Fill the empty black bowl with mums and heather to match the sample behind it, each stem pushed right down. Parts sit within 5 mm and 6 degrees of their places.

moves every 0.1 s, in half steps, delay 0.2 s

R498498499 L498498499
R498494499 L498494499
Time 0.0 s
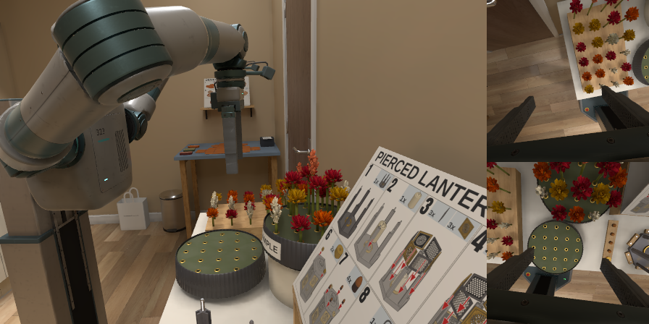C513 R494538419500600500493500400128e464483340 L492526541500600500493500400128e426445594

R498486499e502488501 L498484499e506486498
R498470499e502474501 L498470499e506472498
R498454499e502458501 L498454499e506456498
R496442499e501450502 L496442499e503448497
R496436499e501444502 L496436499e503444495
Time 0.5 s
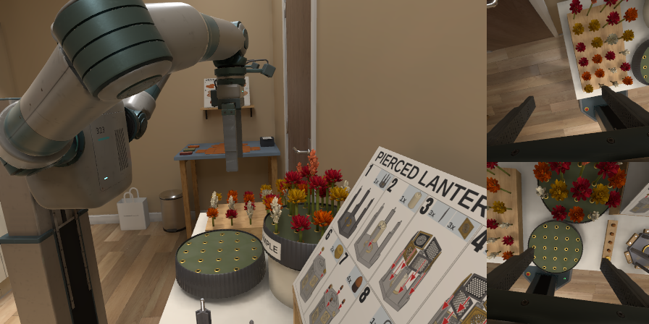C513 R494536419500600500493500400128e464481340 L492524541500600500493500400128e426443594

R498436499e501444502 L498436499e503444495
R498440499e502448501 L498440499e505446496
R498444499e502448501 L498444499e505446496
R498446501e502450501 L498444499e506446498
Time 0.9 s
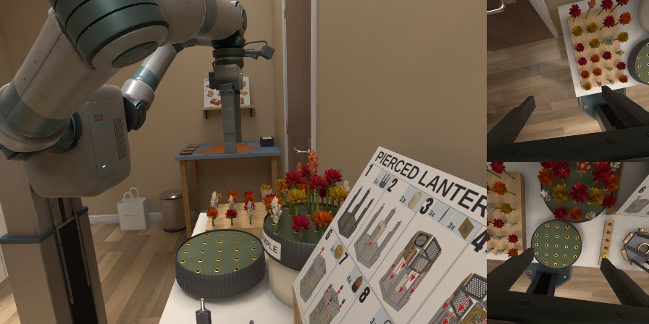C513 R493526419500600500493500400128e463471340 L492514541500600500493500400128e426434593

R498446501e502448501 L498446501e506446498
R498446499e502448501 L498446501e506446498
R498446499e502448501 L498446499e506446498
R498446499e502450499 L498446499e506446498
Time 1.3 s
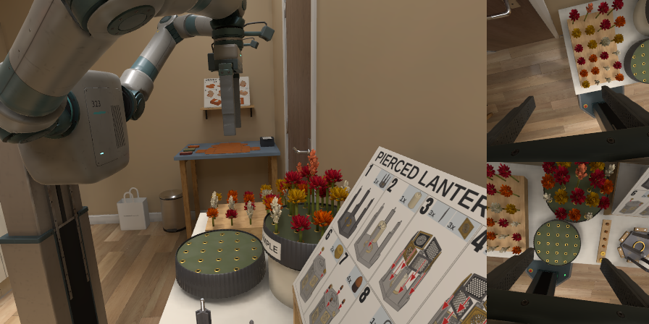C513 R494516419500600500493500400128e464462340 L492504541500600500493500400128e426425593

R498444499e502448501 L498442499e505446496
R498446499e502450501 L498444499e505446496
R498450499e502452499 L496450499e506448498
R498462499e504458499 L496462499e508454500
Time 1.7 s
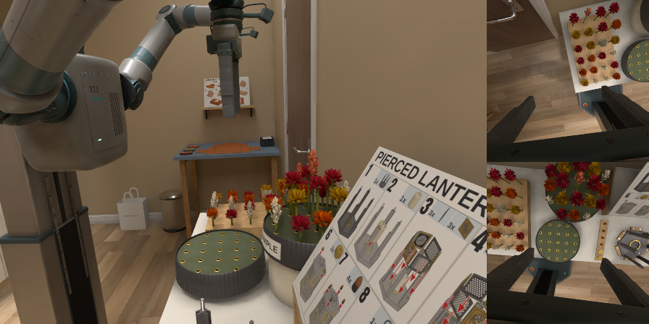C513 R494507419500600500493500400128e464453340 L492495541500600500493500400128e426415593

R498478499
L498490499
R498496499
hold
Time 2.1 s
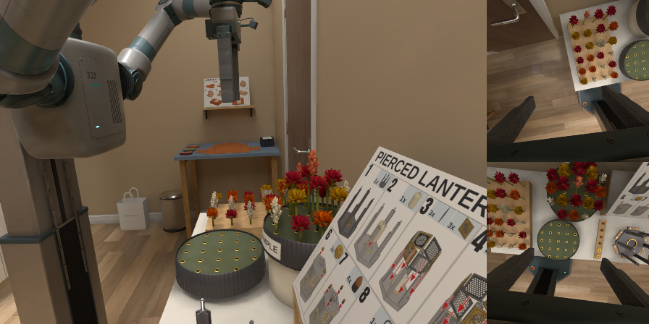C513 R494501419500600500493500400128e464446340 L492488541500600500493500400128e426408594

hold
hold
R495502476501496496500
R498510449502490491500
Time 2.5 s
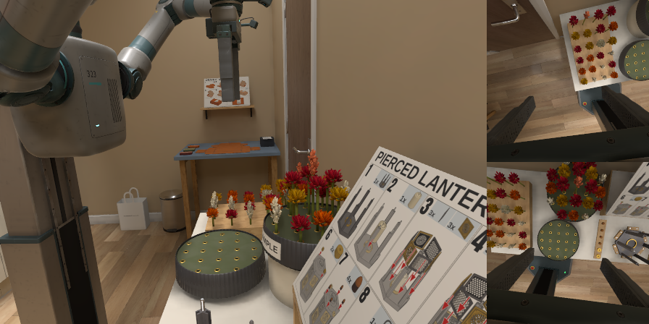C513 R494500419500600500493500400128e464445340 L492488541500600500493500400128e426407594

R499518417502482485500
R499522394503478480500e427544407
R497524382504476478500e408546399
R497526380504476478500
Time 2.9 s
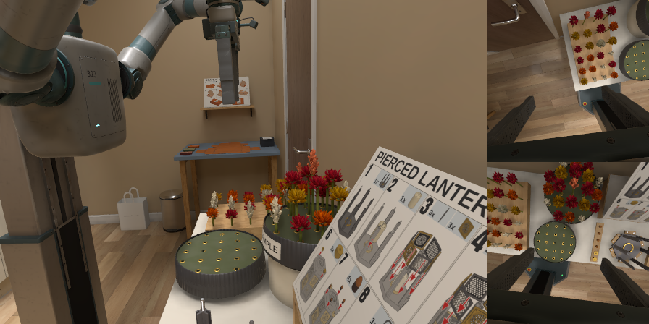C513 R494502412504600501498501400128e459448334 L492488541500600500493500400128e426407594

R497526380504474478500
R499524382502474479500
R499524382502476477500
R500524384502476477500
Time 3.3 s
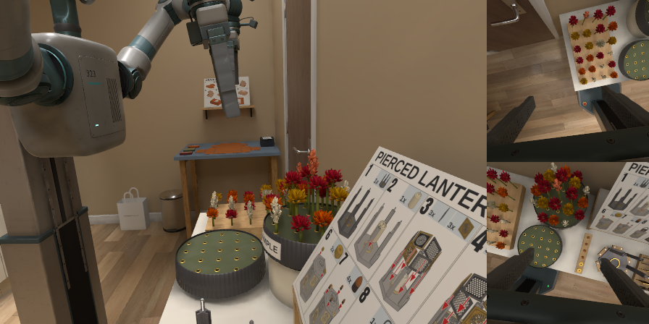C513 R494506392516599505513503401128e443457316 L492488541500600500493500400128e426407594

R498524386502476479500
R498522392502478479500
R497518409501482483500
R496514430501486487500
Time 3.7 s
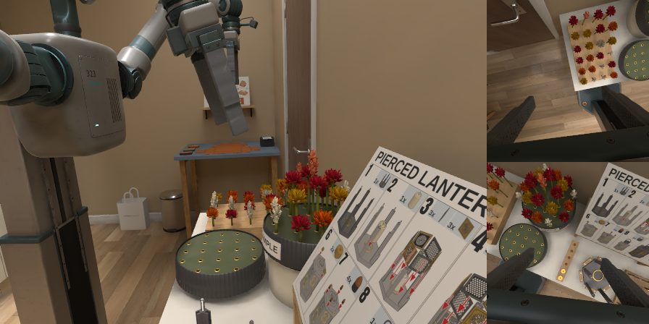C513 R494510375527596509526502403128e422468303 L492488541500600500493500400128e426407594

R499506461500492492500
R499502484
hold
hold
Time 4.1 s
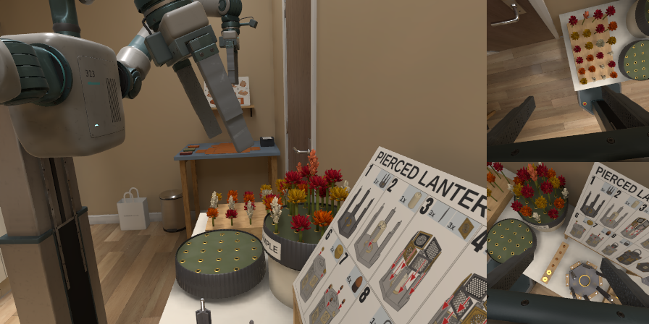C513 R494514359534593514537500407128e407473299 L492488540500600500493500400128e426407594

hold
hold
hold
hold
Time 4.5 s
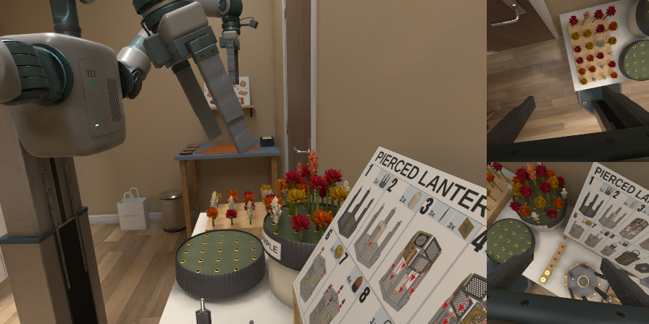C513 R494514359535593514537500407128e406474298 L492488541500600500493500400128e426407593

R496496501
hold
R495496504
R497496503
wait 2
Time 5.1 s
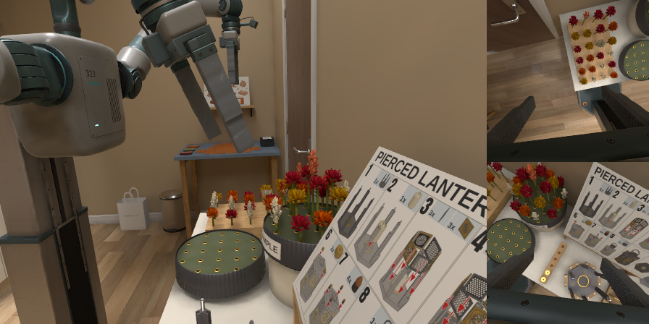C513 R494514359535593514537500407128e406474298 L492488541500600500493500400128e426407593

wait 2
L497498505
L496498509499498498500
L496496516499496498500
L496496522498494499500
L494496529498492499500
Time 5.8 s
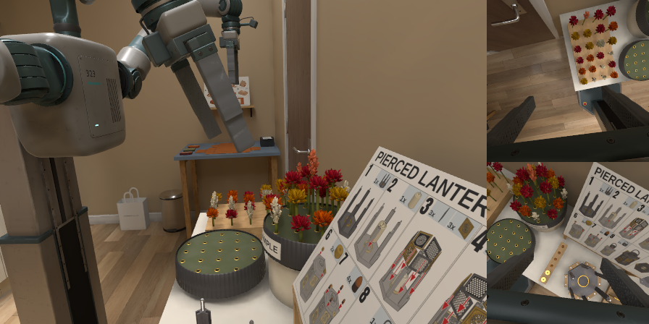C513 R494514359535593514537500407128e406474298 L492488541500600500493500400128e426407594

L493496533497488497500e476508519
L493496540496486495500e471510521
L490496545494486495500e467514524
L489496549494484495500e465520529
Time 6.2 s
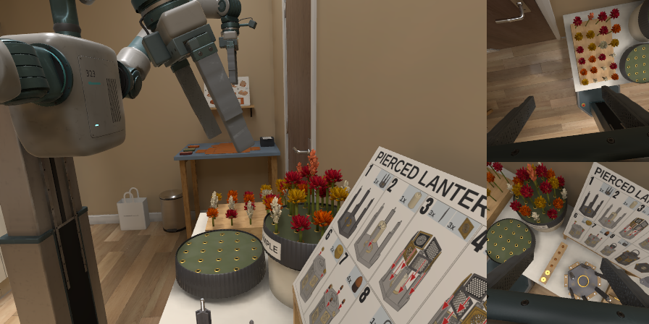C513 R494514359535593514537500407128e406474298 L492488545501600499498499400128e423409597

L488498553494484495500e461524532
L487502556493482496500e460528534
L484506559491480496500e457532537
L482510559491480496500
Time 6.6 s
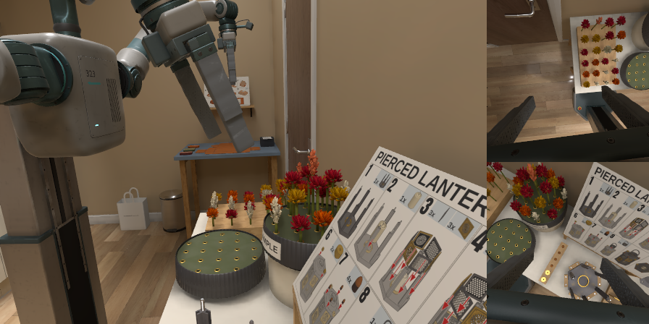C513 R494514359535593514537500407128e406474298 L490487553504600495507495400128e416412602

L480514560489480497500
L479518558489480497500
L481522556487478499500e458554541
L479528550487480499500e459556539
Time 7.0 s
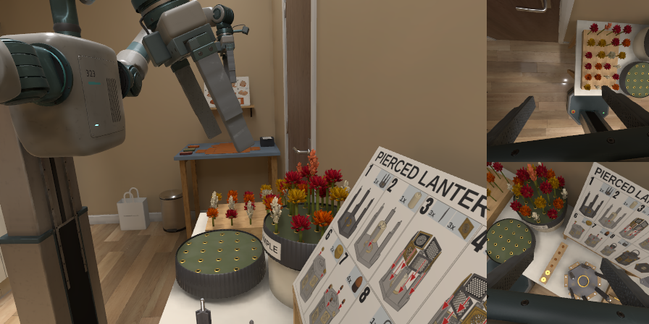C513 R494514359535593514537500407128e406474298 L488489563507599490518489402128e408419610

L480534545485480500500e463562538
L482540539484482501500
L484546532482482501500
L486550525482484501500e480586537
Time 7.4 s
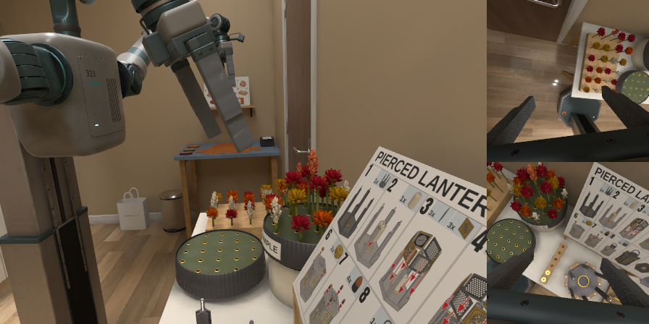C513 R494514359535593514537500407128e406474298 L485493571510598483530480407128e400430617

L490554515482486501500e487590535
L493558506482488503500e497594532
L498560494480492504500e506594527
L502562485481494506500e517598524
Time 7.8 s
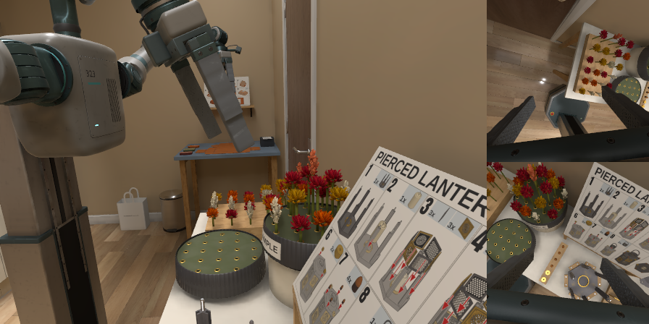C513 R494514359535593514537500407128e406474298 L483502576512595472539470413128e395445624

L507560473483496505500e526596519
L512560461483500505500e537596514
Re498494501 L515558452485502504500e549598511
L519554443485506506500e557596504
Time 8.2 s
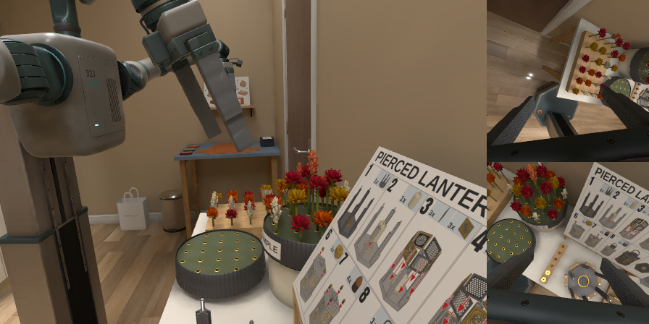C513 R494513359535593514537500407128e406474298 L483512574511592462544461419128e397461628

L522548433487508506500e568588499
Re502496501 L524546426489510505500e575580493
L525540420491510505500e582572489
L526534416493512504500e585558484
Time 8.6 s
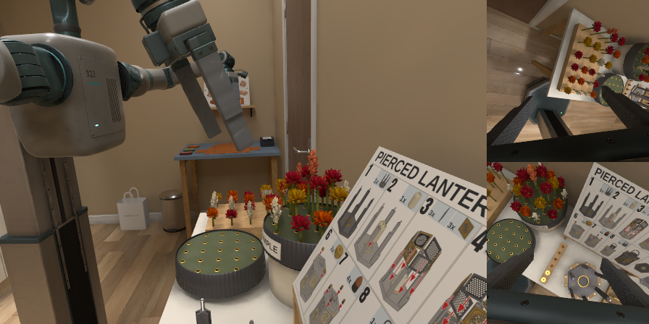C513 R494513359535593514537500407128e406473298 L486521567507589455543456421128e405476629

L527526413497514503500e591546478
L526520411499518502500e596538472
L526516409501518504500e603524466
L524512412505518503500e602516462
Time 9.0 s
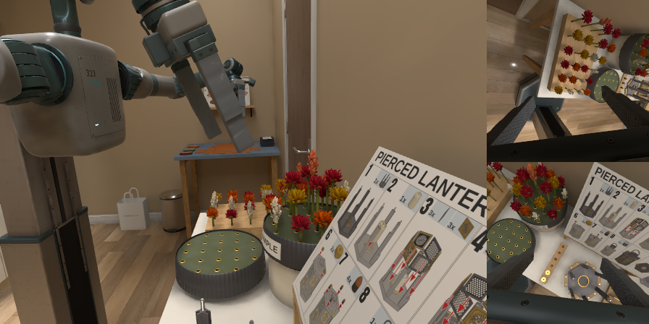C513 R494514359535593514537500407128e406473298 L491528554501586450540453421128e418486627

L521508415506518500500e598504459
L518504418510518499500e594494458
L515500423512518499500e593482454
L515498429513518496500e587476454
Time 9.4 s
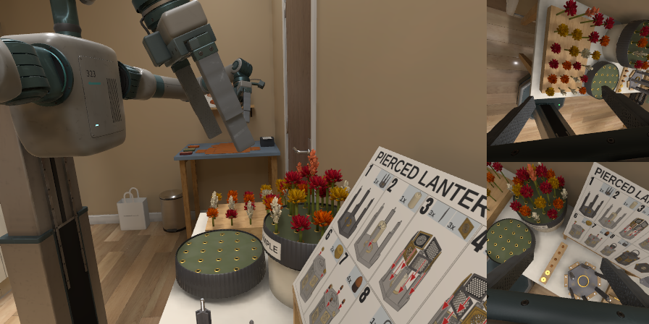C513 R494514359535593514537500407128e406473298 L496531537493587452531456416128e435490621

L515496435515516496500e584472451
L514494442517516495500e579466450
L512492447517514495500e573458452
L511490453519514494500e567450450
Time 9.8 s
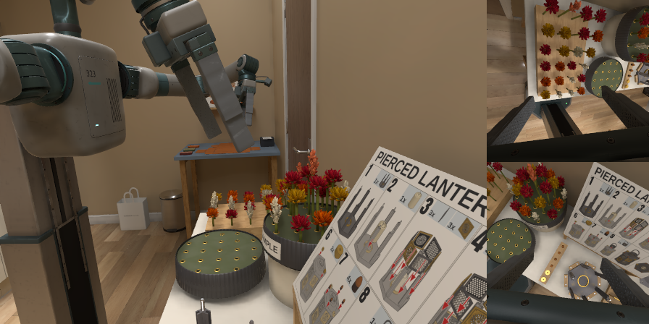C513 R494514359535593514537500407128e406473298 L499531524490591459521462410128e450486614

L509490460519512493500e560448449
L509488466521512492500e555446451
L509488473519510493500e547446453
L510488478519508493500e541444455
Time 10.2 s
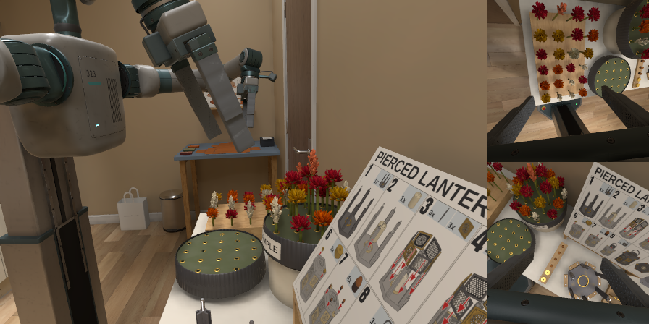C513 R494514359535593514537500407128e406473298 L502530516490595471513472405128e461478605

L510488483519508493500e537448456
L511488487519506493500e532450460
L509486489519506493500e530456460
L508486493516504491500e523456464
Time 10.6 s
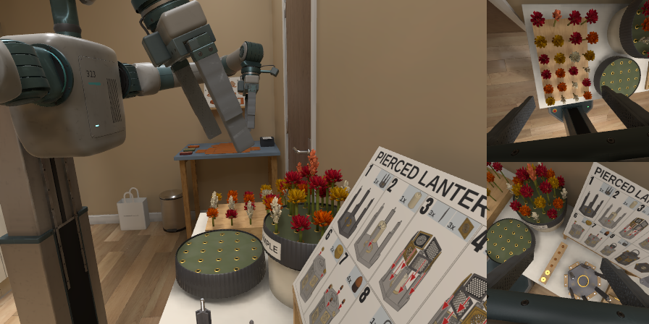C513 R494514359535593514537500407128e406473298 L504529511492598482506483402128e468469598

L507488496514504492500e518458468
L506490498513504494500e513460473
L504490499511504495500e512466476
L504490501509502495500
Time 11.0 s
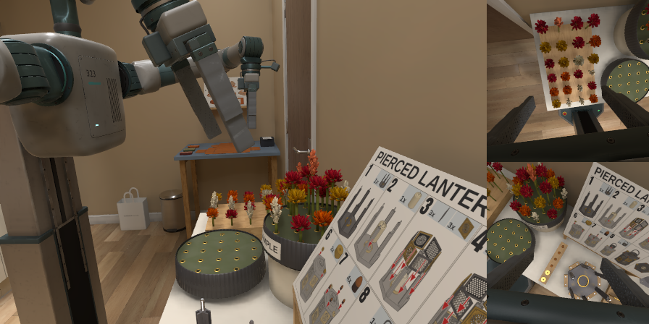C513 R494514359535593514537500407128e406473298 L506527510496600492503493400128e472461592

L502492501507502496500
L502494501505500496500
hold
hold
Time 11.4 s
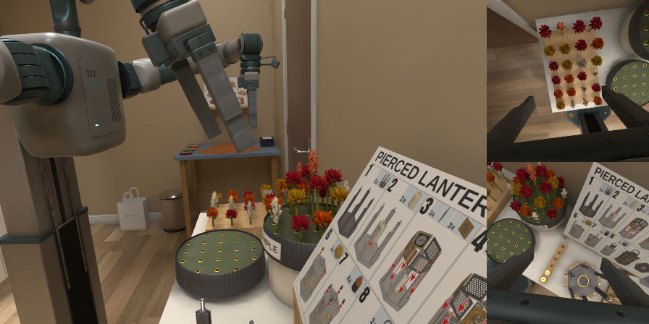C513 R494514359535593514537500407128e406473298 L507525509499600498501498400128e474457589

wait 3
L497498503
L495496504
hold
hold
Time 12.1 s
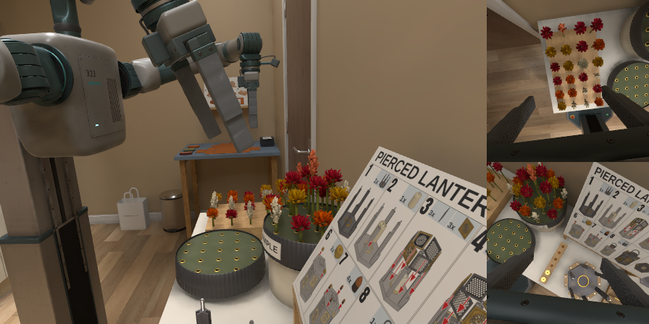C513 R494514359535593514537500407128e406473298 L507525509500600500501500400128e474456588

hold
hold
B495495500
B485485500
B477476500
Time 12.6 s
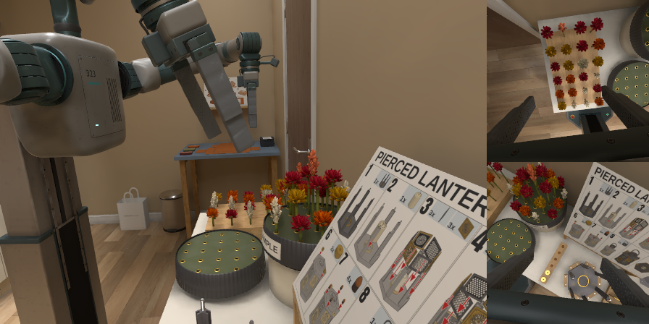C513 R494514359535593514537500407128e406473298 L507525509500600500501500400128e474456589

B476475500
B482482500
hold
L514510513501500502500
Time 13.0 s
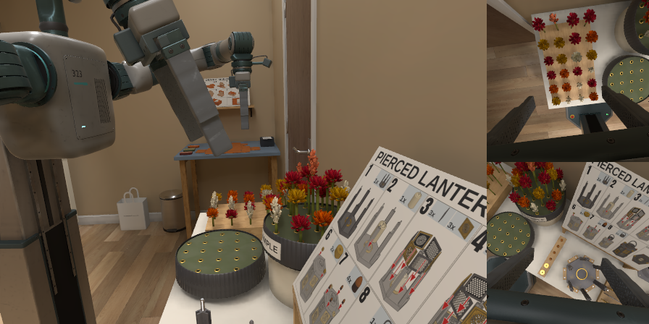C513 R485513351535593514537500407128e397473291 L498525502500600499501499400128e465456581

hold
hold
hold
hold
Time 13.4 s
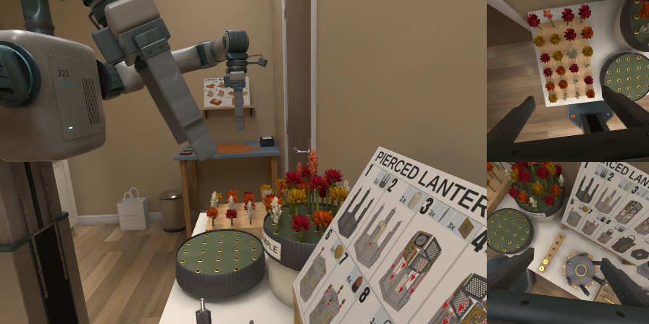C513 R484514350535593514537500407128e396473289 L497526501500600500501500400128e463456579

hold
hold
hold
hold
